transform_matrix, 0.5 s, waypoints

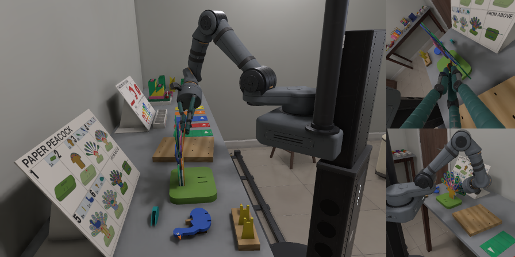R 374 280 163, -47 68 -56, 78 61 8, 8. Base. Camera -268 940 476, 64 -70 -32, -75 -66 -4
matrix: -0.402 0.785 -0.472 0.374 0.401 0.614 0.680 0.280 0.824 0.084 -0.561 0.163; gripper: 0.008
base: 0.000 0.000 0.000

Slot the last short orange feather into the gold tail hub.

matrix: -0.402 0.785 -0.472 0.372 0.401 0.614 0.680 0.286 0.823 0.085 -0.561 0.159; gripper: 0.005
